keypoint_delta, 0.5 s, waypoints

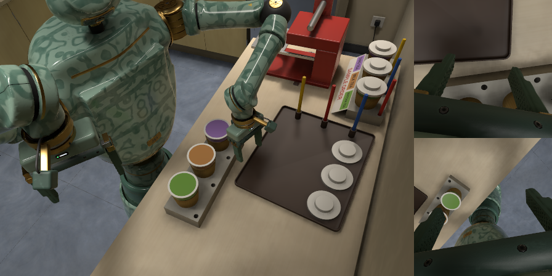R -265 465 305, 0 100 0, -91 0 -43, 110. L 46 801 605, 9 99 -10, -74 0 -67, 74. Base. Camera 936, -8 77 64, 99 11 0

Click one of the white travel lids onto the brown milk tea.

R500500500 L689546544527499488496498515 B500500500
